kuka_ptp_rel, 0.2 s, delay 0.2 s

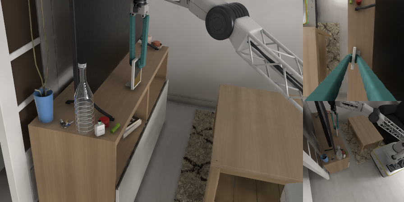R joints -55 63 26 0 91 -119, 709 955 144, 0 0 -100, 11 99 0, 13. Torso joints 228. Camera -869 548 840, 85 17 -49, 23 -97 6

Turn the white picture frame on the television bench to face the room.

PTP_REL {A1 -0.01, A2 -0.17, A3 0.82, A4 -0.01, A5 -0.66, A6 -0.65}
GRIP(1.1)
